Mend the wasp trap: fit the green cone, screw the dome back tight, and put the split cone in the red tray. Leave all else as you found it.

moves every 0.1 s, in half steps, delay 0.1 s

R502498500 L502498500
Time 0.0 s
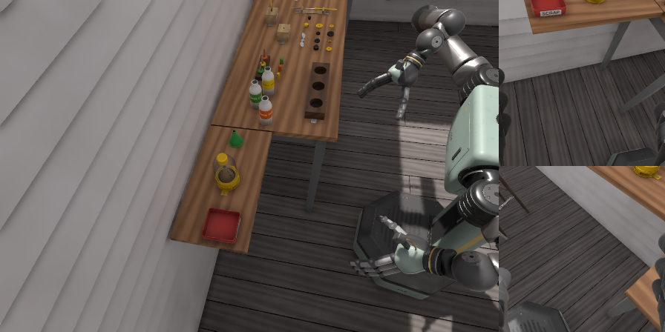C556 R593697437439561449434497575126t500425645i523574647m500574647r477574647e656689536 L562703320438563547555492583126t500576645i523426647m500426647r477426647e666697261

R502496500 L502496500
R502492500e500494500 L502490502e500492500
R504484502e502486502 L502482502e500484500
R504476502e502476502 L504476502e500476500
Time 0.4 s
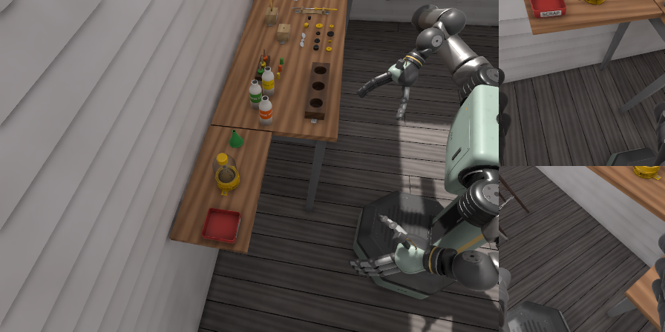C556 R593696437440561449434497575126t500425645i523574647m500574647r477574647e656688536 L562701320438563547555492583126t500576645i523426647m500426647r477426647e666697262

R502468502e500470500 L504468500e500470500
R502464500e498466500 L502464500e498466500
R502454500e498458498 L502454500e498458500
R502448500e498454498 L502448502e496454500
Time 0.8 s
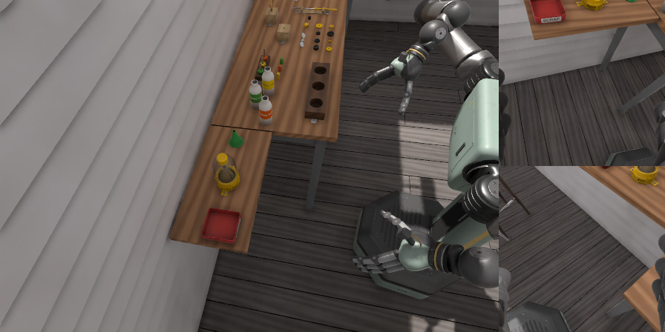C556 R593689437440561449434497575126t500425645i523574647m500574647r477574647e656682536 L562694320438563547555492583126t500576645i523426647m500426647r477426647e666690261

R504454502e498460498 L504454502e496460500
R504460502e500464500 L502460502e498464500
R502468500e500468502 L502466500e500468500
R502466500e500466500 L502464500e500466500
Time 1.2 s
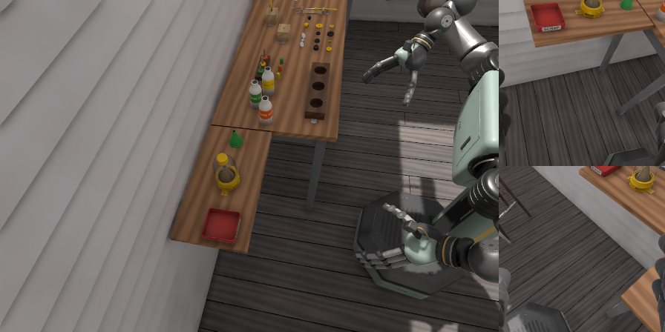C556 R593680437440561449434497575126t500425645i523574647m500574647r477574647e655673536 L562685320438563547555492583126t500576645i523426647m500426647r477426647e666682261

R502468500e500468500 L502466500e500468500
R502470502e500470502 L504470500e500470500
R504462502e500464500 L504462500e500464500
R504460502e500462500 L502460502e500462500
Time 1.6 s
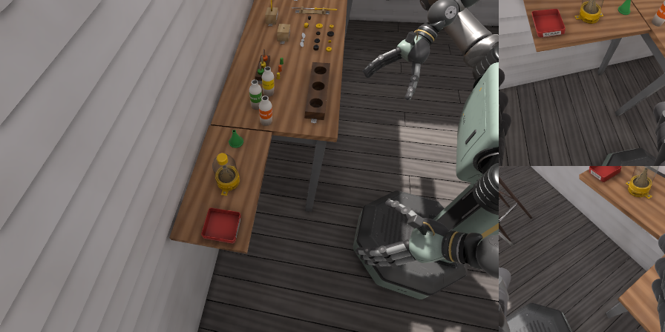C556 R593673437440561449434497575126t500425645i523574647m500574647r477574647e655666536 L562678319438563547555492583126t500576645i523426647m500426647r477426647e666675261

R502464500e500464500 L502462502e500464500
R502466500e500468500 L502466502e500466500
R502466502e500470500 L502468500e500470500
R504470502e498472500 L504468500e498472500
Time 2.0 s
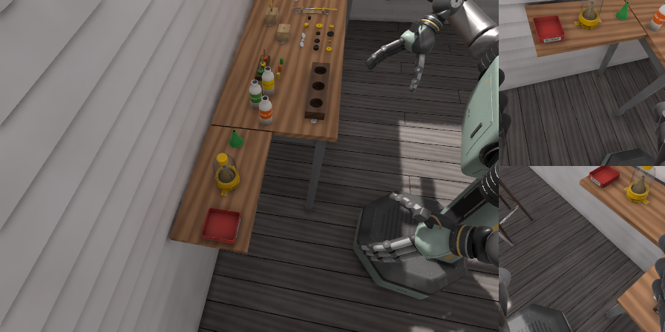C556 R593665437440561449434497575126t500425645i523574647m500574647r477574647e656658536 L562670320438563547555492583126t500576645i523426647m500426647r477426647e666666262

R504464500e500466500 L504462502e498466498
R504464500e500464500 L502464502e500464500
R502468502e500468502 L502468500e500466500
R502462502e500462500 L502460500e500462500
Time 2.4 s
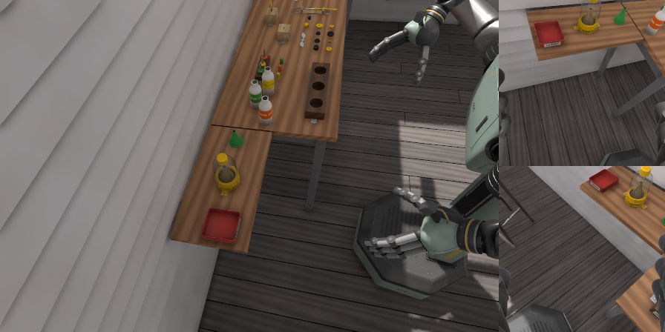C556 R593658437440561449434497575126t500425645i523574647m500574647r477574647e656651536 L562663320438563547555492583126t500576645i523426647m500426647r477426647e666660261

R502458500e500460500 L504458502e500460500
R504462500e500464500 L504462502e500464500
R504468500e500468500 L504466500e500468500
R502464502e500466500 L502464500e498466500
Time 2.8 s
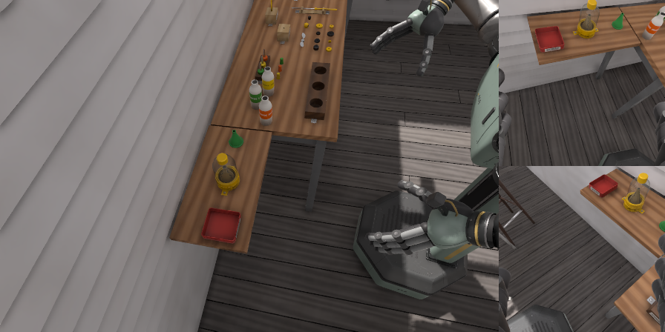C556 R593651437440561449434497575126t500425645i523574647m500574647r477574647e656643536 L562656320438563547555492583126t500576645i523426647m500426647r477426647e666652261

R502462502e500464500 L502462500e498464500
R502460502e500464500 L502460502e498462500
R504466500e500468500 L504464502e500466500
R504468500e498470500 L504468502e500470500
